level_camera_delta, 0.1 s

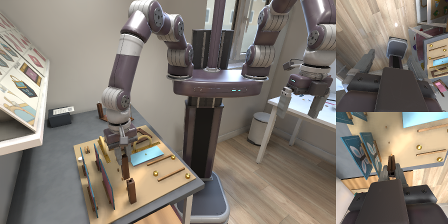R -148 423 472, 0 100 -1, 85 1 52, 21. L 417 254 501, 0 100 0, -100 0 -1, 94. Base. Camera 578, 1 45 89, 100 -1 0

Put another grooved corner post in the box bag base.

R495471530501497500479 L500500500500500500500 B500500500
